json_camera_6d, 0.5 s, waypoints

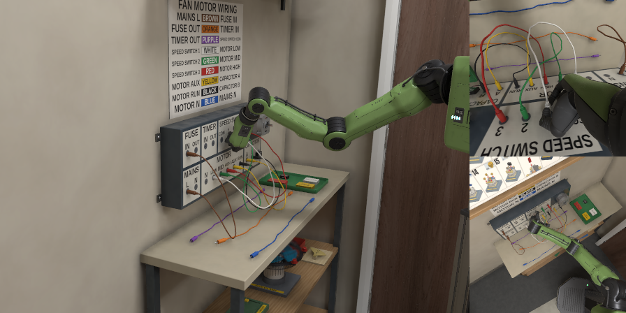R -11 -65 1691, -44 2 90, -13 99 -9, 0, tips 20 35 105, 19 57 107, 7 43 65, -10 41 57. Base. Camera 647, 2 -97 -25
{"arm": {"position": [-0.011, -0.065, 1.691], "rotation": [0.889, 0.159, 0.429, -0.132, 0.987, -0.091], "gripper": 0.000, "thumb": [0.020, 0.035, 0.105], "index": [0.019, 0.057, 0.107], "middle": [0.007, 0.043, 0.065], "ring": [-0.010, 0.041, 0.057]}, "base": [0.000, 0.000, 0.000]}

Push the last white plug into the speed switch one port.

{"arm": {"position": [-0.017, -0.064, 1.696], "rotation": [0.887, 0.161, 0.432, -0.134, 0.987, -0.091], "gripper": 0.000, "thumb": [0.020, 0.055, 0.093], "index": [0.023, 0.039, 0.095], "middle": [0.007, 0.044, 0.064], "ring": [-0.010, 0.044, 0.056]}, "base": [0.000, 0.000, -0.001]}
